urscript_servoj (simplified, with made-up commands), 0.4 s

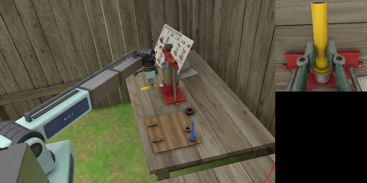R joints 42 84 191 191 -1 -83 48, 667 -567 78, 0 -1 -100, 100 0 0, 20. Torso joints 656. Base. Camera -570 -367 936, 82 -7 -57, -17 -98 -13
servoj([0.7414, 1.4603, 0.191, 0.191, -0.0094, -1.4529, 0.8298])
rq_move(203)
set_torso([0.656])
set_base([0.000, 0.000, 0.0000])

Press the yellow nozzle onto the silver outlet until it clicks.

servoj([0.7511, 1.4608, 0.194, 0.194, -0.0115, -1.4505, 0.8203])
rq_move(255)
set_base([0.000, 0.000, -0.0003])
